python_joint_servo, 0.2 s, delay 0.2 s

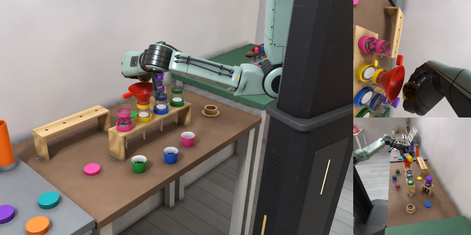R joints -56 -12 117 -60 -74 -5, 459 173 272, 55 -67 -50, 77 64 0, 44, tips 19 23 148, 31 85 149, 8 86 150, -13 52 67. Torso joints 825. Camera -603 738 733, 74 -49 -47, -54 -84 2
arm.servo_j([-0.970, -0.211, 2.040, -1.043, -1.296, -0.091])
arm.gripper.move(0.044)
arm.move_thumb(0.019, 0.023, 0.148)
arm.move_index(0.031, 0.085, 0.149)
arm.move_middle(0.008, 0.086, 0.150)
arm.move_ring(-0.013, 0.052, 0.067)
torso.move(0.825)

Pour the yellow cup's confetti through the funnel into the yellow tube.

arm.servo_j([-1.090, -0.190, 1.840, -1.360, -1.332, 0.014])
arm.gripper.move(0.029)
arm.move_thumb(0.020, 0.033, 0.147)
arm.move_index(0.030, 0.081, 0.149)
arm.move_middle(0.008, 0.082, 0.148)
